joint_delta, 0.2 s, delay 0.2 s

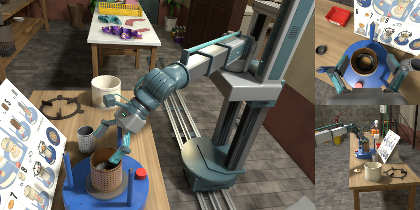R joints -46 95 159 162 -19 -53 -152, 740 624 186, 65 29 -70, 41 -91 0, 96. Torso joints 593. Camera 723 1082 637, -21 -81 -55, -98 18 10

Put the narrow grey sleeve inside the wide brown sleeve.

R563517481481538496444480
